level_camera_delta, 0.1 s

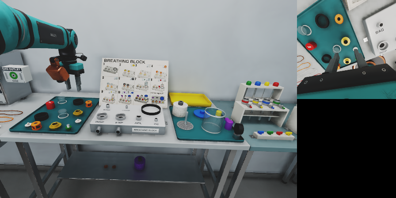R -358 274 705, 0 100 0, 97 0 -23, 47. Camera 436, 2 41 91, 100 -4 0

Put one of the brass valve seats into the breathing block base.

R497571503500500500500
